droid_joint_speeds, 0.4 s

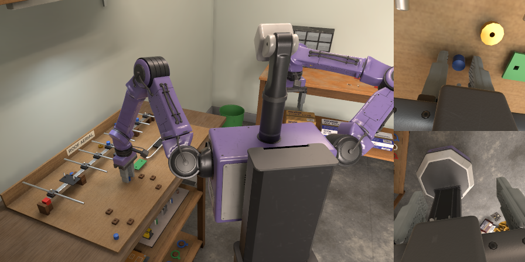R joints 151 51 60 117 -12 -115 95, 381 -188 300, 0 0 -100, 0 -100 0, 94. L joints 148 13 -36 121 28 -32 14, 348 470 31, 0 0 -100, 87 -50 0, 31. Torso joints 645. Base. Camera -676 287 859, 85 -9 -52, -11 -99 -1

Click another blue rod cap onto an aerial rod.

[0.00, 0.00, 0.00, 0.00, 0.00, 0.00, 0.00, 0.00, -0.01, 0.01, 0.01, -0.01, 0.00, 0.01, 0.00, 0.68, 0.000, 0.000, 0.000, 0.000]
